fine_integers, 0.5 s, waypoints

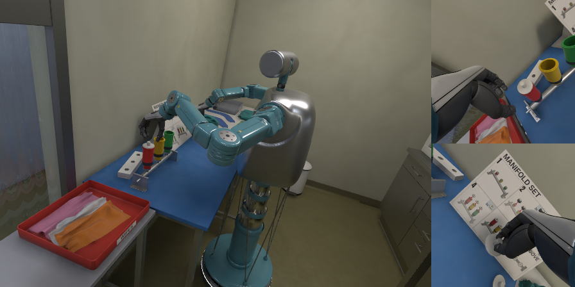R 510 -227 159, 3 0 -100, 98 22 3, 6, tips 14 32 124, 21 56 126, 3 51 124. L 488 355 268, 6 -1 -100, -100 8 -6, 40, tips 15 -19 124, 21 -74 126, 4 -74 126. Base. Camera 3 1214 724, 22 -88 -41, -93 -31 17
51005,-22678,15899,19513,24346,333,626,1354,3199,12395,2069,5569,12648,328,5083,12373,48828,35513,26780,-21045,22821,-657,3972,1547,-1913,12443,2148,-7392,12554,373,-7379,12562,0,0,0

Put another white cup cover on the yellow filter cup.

51354,-15293,20998,18540,25095,326,0,1704,4748,11943,1972,3998,12032,328,5075,12371,45028,39152,26450,-21007,22790,-796,3967,1532,-1927,12443,2143,-7323,12550,377,-7386,12558,-1,4,2
